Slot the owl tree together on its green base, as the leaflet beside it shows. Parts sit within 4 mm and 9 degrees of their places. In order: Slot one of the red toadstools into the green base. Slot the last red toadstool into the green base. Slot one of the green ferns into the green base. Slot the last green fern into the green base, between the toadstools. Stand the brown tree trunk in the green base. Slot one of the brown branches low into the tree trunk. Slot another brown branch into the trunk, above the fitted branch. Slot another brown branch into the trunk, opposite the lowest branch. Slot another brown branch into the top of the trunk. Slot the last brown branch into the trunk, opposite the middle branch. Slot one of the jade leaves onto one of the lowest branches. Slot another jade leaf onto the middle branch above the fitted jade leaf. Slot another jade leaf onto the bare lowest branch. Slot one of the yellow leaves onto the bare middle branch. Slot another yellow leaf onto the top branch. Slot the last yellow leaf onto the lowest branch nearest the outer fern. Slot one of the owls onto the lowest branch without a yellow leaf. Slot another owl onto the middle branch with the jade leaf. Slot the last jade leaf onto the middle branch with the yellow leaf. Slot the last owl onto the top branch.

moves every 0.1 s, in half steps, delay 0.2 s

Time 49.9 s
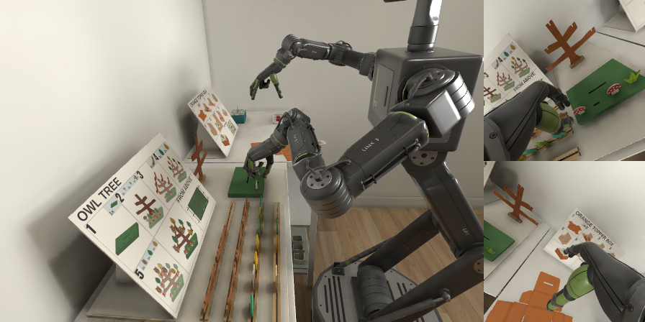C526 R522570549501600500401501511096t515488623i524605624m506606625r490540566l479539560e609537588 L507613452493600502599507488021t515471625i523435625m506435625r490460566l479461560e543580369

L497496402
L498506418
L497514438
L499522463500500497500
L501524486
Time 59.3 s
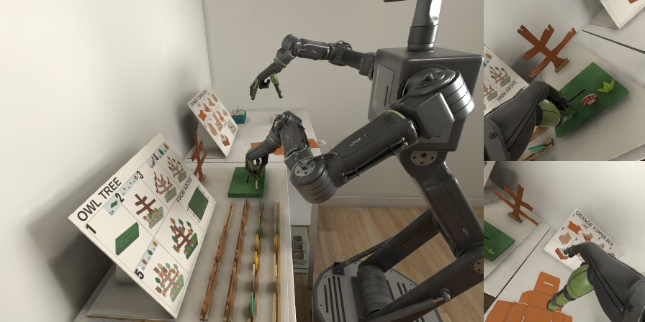C526 R522570549501600500401501511096t515488623i524605624m506606625r490540566l479539560e609537588 L506621473496600495599503485000t516459625i524446626m506446625r490457556l478458551e538584395

L501500499499500499500
L501502499
L501502499500500497500
L501502499
L500502497
L501504499
L503504497
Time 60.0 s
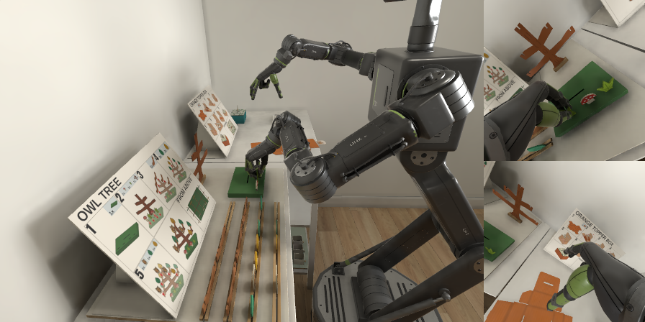C526 R522570549501600500401501511096t515488623i524605624m506606625r490540566l479539560e609537588 L506622473498600494599501485000t516459625i524446626m506446625r490457556l478458551e538584396

L503506497
L500508497
L500508497
L501508499
L501506499t497479491
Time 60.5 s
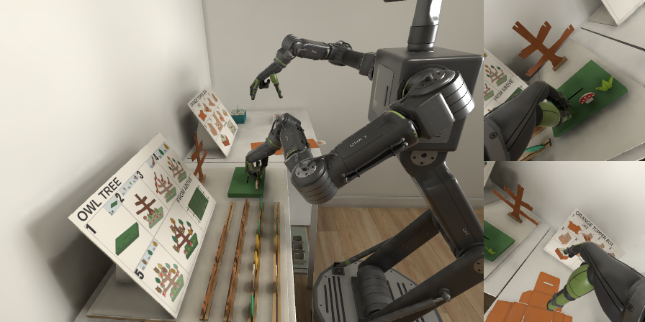C526 R522570549501600500401501511096t515488623i524605624m506606625r490540566l479539560e609537588 L506624473498600494599501485000t516459625i524446626m506446625r490457556l478458551e538585396

L502506496
L502506496
L500506497
L500506497
L502508496
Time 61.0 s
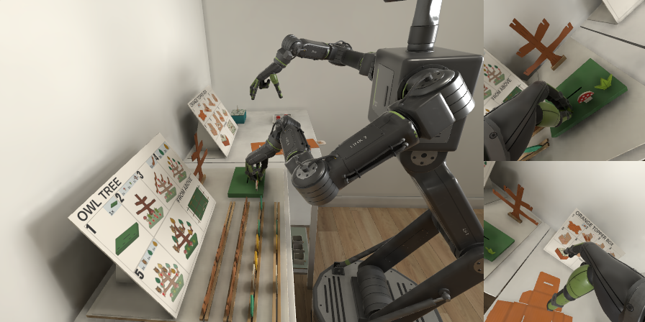C526 R522570549501600500401501511096t515488623i524605624m506606625r490540566l479539560e609537588 L506625473498600495599501485000t516459625i524446626m506446625r490457556l478458551e539586395

hold
hold
L500498497500500500500
hold
hold
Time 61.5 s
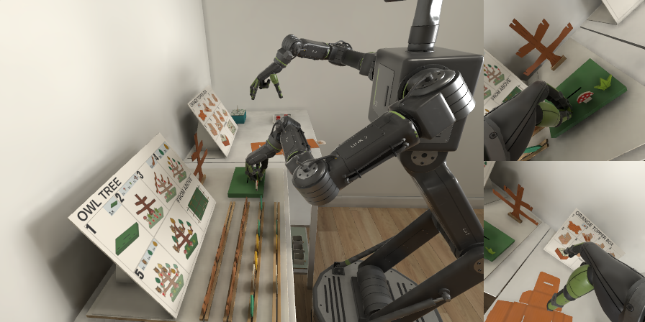C526 R522570549501600500401501511096t515488623i524605624m506606625r490540566l479539560e609537588 L506625473498600495599501485000t516459625i524446626m506446625r490457556l478458551e539586396

hold
L501498499
hold
hold
hold
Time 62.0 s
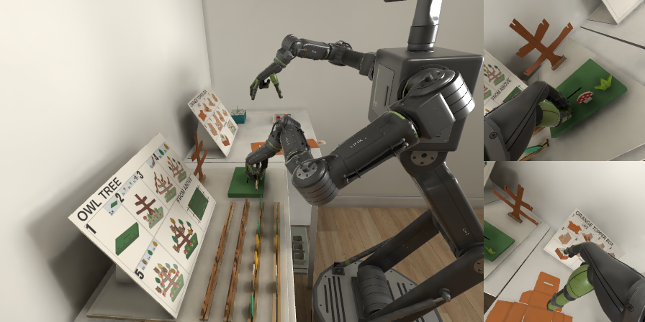C526 R522570549501600500401501511096t515488623i524605624m506606625r490540566l479539560e609537588 L506625473498600495599501485000t515459625i524446626m506446625r490457556l478458551e539586396

R499498496t500501500i500499500m500499500 Lt498480492m500507497
R482498481t500512501i500485501m500488500 L502502496500502500500t498490496i499505498m500504498
R463500463 L502506496t500501500i500499500m499500500
R443500444500500503500t500514501i500487500m500488500 L502508496t500502500i500497500m500498500
R429502432t500511500i500489500m500488500 L500506494499498499500t500504500i500495500m500495500
R424502426500500503500t500512500i500488500m500488500 Lt500512499i501489500m500488500r500502502l500501501
